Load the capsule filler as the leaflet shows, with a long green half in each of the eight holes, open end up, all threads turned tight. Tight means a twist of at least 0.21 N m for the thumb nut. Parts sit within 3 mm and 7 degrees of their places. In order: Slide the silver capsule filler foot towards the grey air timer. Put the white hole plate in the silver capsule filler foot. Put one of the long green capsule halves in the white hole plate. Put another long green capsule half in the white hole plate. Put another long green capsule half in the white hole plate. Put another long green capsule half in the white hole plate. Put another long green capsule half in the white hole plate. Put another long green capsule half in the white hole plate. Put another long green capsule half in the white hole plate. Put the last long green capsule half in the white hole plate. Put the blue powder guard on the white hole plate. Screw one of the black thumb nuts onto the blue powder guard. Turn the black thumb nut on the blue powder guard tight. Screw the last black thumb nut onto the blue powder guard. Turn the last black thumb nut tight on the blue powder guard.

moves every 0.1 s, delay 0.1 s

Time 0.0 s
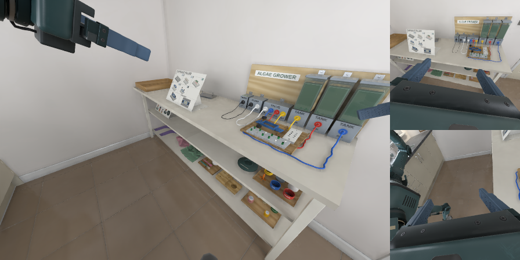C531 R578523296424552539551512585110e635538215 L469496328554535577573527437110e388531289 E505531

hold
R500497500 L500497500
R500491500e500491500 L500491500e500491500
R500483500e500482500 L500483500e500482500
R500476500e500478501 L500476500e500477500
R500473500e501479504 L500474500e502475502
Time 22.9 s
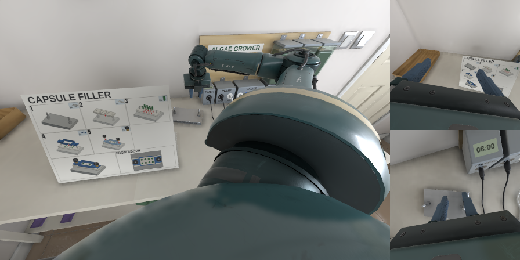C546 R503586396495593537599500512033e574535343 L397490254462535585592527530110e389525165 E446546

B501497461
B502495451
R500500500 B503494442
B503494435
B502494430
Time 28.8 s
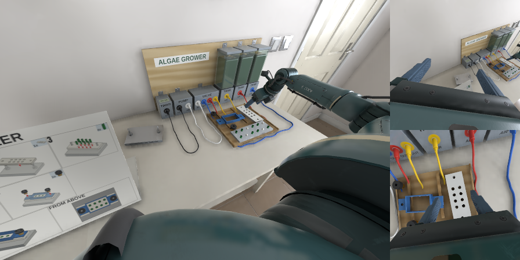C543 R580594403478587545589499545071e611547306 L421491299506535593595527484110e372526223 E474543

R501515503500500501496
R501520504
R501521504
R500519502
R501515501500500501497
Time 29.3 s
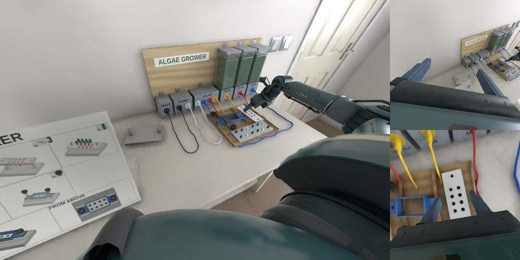C543 R581604404478587545589500545067e609550307 L421491299506535593595527484110e372526223 E474543

R500512500
R500511499500500500500
R500507500
hold
hold
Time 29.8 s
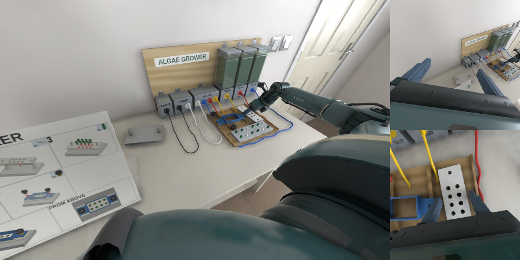C543 R581608404477586545589501545064e608552307 L421491299506535593595527484110e372526223 E474543

R500499500500500500460
R500499500500500500460
R500500500500500500460
R500500500500500500490
R500500500500500500490
R500500500500500500490
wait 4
R500491500
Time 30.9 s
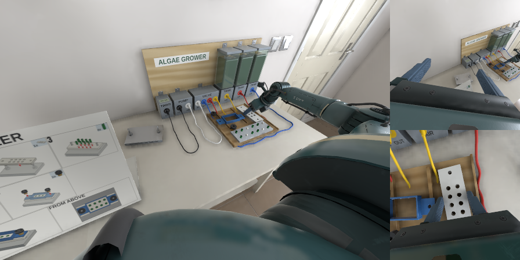C543 R581608404477586545589501545055e608552307 L421491299506535593595527484110e372526223 E474543

R500481500
R500472501
R499469500
R496469499
R491472497500499500500
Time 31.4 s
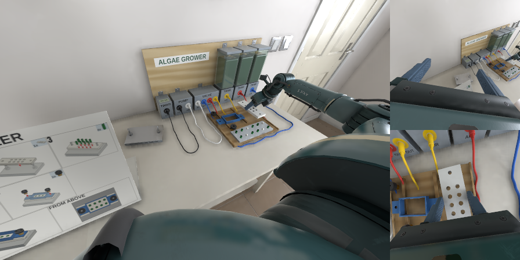C543 R580596404477586545589501545055e610548307 L421491299506535593595527484110e372526223 E474543

R477481492500494500500
R461489486500489500500
R446494480500486500500
R438496476500484500500
R435497475500483500500
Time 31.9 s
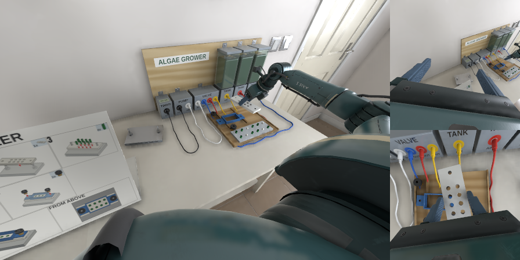C543 R561588397470587540580500560055e608548308 L421491299506535593595527484110e372526223 E474543

R436497475500484501500
R435498475500484501500e484509514
R435499475500484500500e480508517
R436499475500484500500e475511519
R436500474500483501500
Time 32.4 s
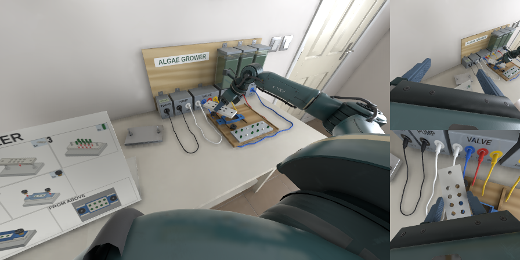C543 R525587384460587530559500581055e598554317 L421491299506535593595527484110e372526223 E474543

R436500475500484501500
R437501475500484500500
R436501474500484500500
R436502474501484500500
R436502474501484501500
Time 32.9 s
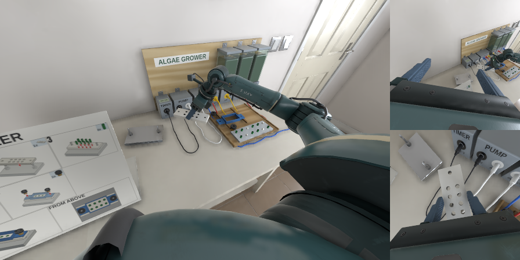C543 R490588370453587516531499595055e577560327 L421490299506535593595527484110e372526223 E474543

R438503475500484501500
R438504474500484500500
R438504475500484500500
R444504477500485500500
R452503480500488501500
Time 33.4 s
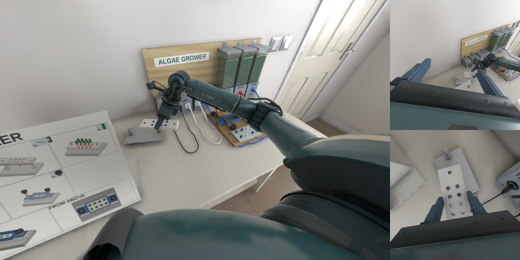C543 R455590357450587501500499600055e548562332 L421490299506535593595527484110e372526223 E474543

R465502485500492501500
R478502491501494500500
R490501496
R497499499
hold
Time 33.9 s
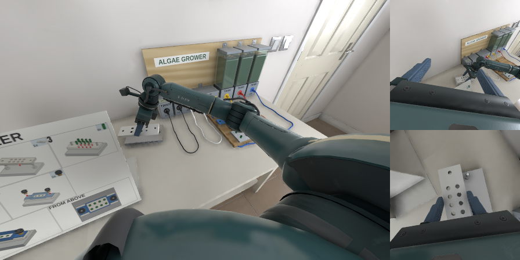C543 R442592351451587496488498599055e538561331 L421490299506535593595527484110e372526223 E474543

hold
hold
R500501507499500500500
R499501514
R499501519
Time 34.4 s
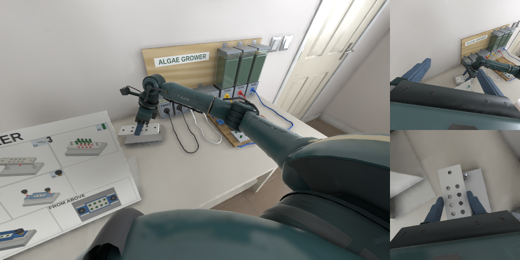C543 R441592354451587495488499599055e537560331 L421490299506535593595527484110e372526223 E474543

R498501522
R499502519
R499503513500499500500
R499505507
R500506504500500500500
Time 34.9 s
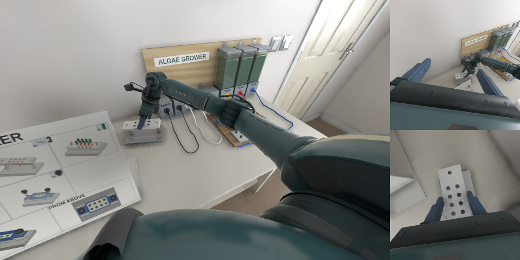C543 R441593363450587494487500599055e533559330 L421490299506535593595527484110e372526223 E474543

hold
R500501500
hold
hold
R500500500
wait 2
R499501500
R498503499
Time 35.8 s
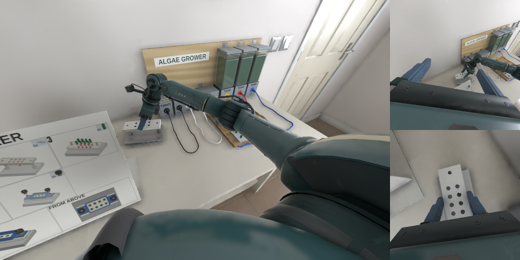C543 R441594363450587494487500599055e532559330 L421490299506535593595527484110e372526223 E474543

R499505499500500499500
R500506500
R500507500
R500509500
R500509500
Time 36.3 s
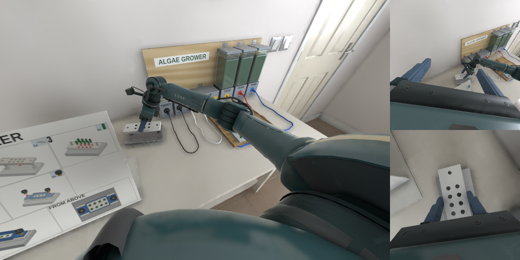C543 R440598363451587494488500599055e532560330 L421490299506535593595527484110e372526223 E474543

R500508500
hold
R500505500500500500500
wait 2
R501504497
R501503496
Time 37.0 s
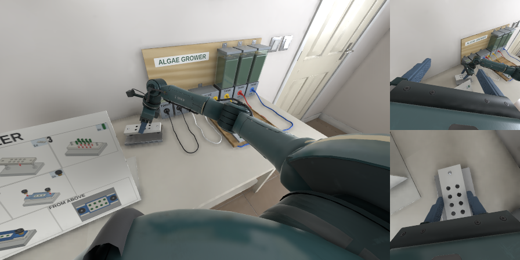C543 R440599363451587495488499599055e532561330 L421490299506535593595527484110e372526224 E474543

R500503500
R499503504
R497503503
R496501499
R501499499
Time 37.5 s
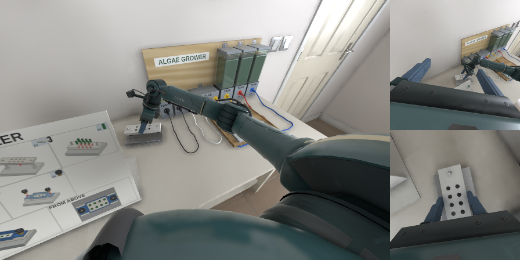C543 R440600363451587494487500599055e531561329 L421490299506535593595527484110e372526224 E474543

R506499500
R504501501
R500502500
hold
hold
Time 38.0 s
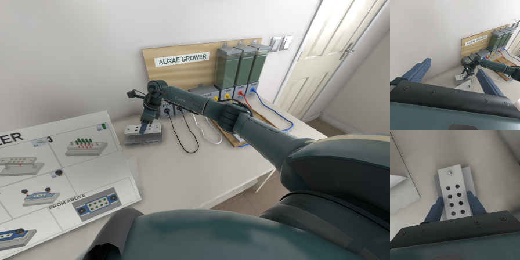C543 R440601363451587494488500599055e532562329 L421490299506535593595527484110e372526223 E474543

hold
R500502500
R500506500
R500508500
R500507500500500500513
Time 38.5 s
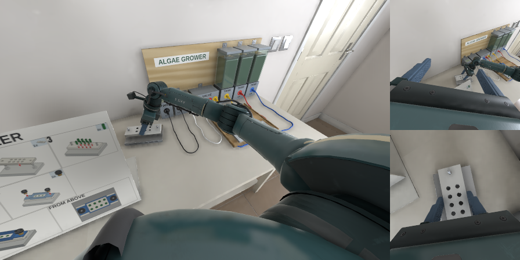C543 R440603363451587494487500599055e532562329 L421490299506535593595527484110e372526223 E474543

hold
hold
hold
R500499500
R500492501
R501483501500500500496
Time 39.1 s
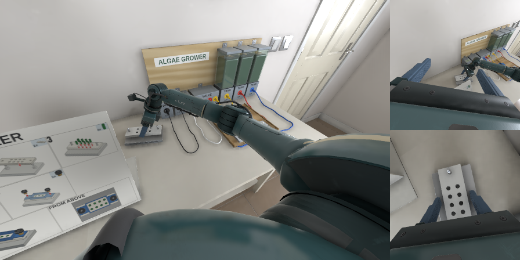C543 R440603363451587494487500599068e532562329 L421490299506535593595527484110e372526223 E474543

R503476500
R507474500500501500486
R517482501500507500500
R528490502500513500476
R537496502500516500500
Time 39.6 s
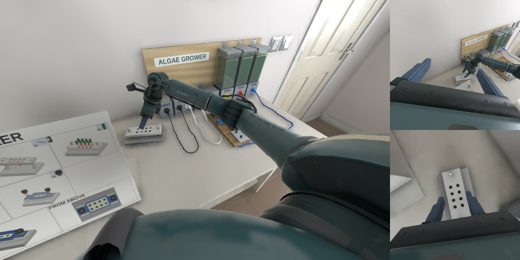C543 R446592363451587498495499600046e541559332 L421490299506535593595527484110e372526223 E474543

R541497502500517500478
R542498502500517500500
R543499502500518500492
R544500502500518500500
R543500502499517500503
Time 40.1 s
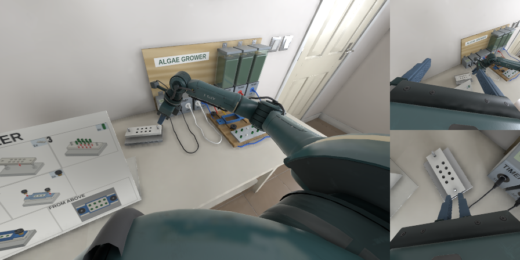C543 R469591364452587515528499596015e566561330 L421490299506535593595527484110e372526223 E474543

R543500502499517500500
R544501502500518500500
R543501501500518500500
R543500502500517500503
R544501502500517500500
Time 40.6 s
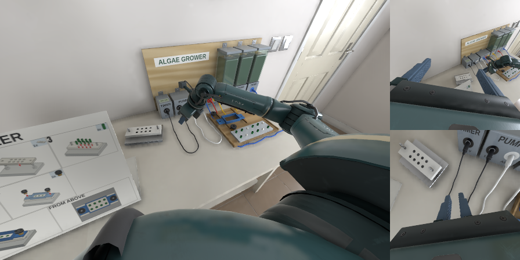C543 R493591364459586530558499582021e586559323 L421490299506535593595527484110e372526223 E474543

R545502502500518500500
R544503501500518500500
R544503501500517500500
R544503501500517500500
R545503501499518500500
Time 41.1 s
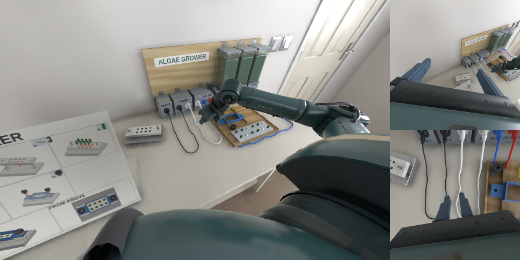C543 R517592365470586542581500558021e603553312 L421490299506535593595527484110e372526223 E474543

R545504501499518499500
R545504501500517499500
R545505500500517500500
R543505500500517500500
R535507500500514500500
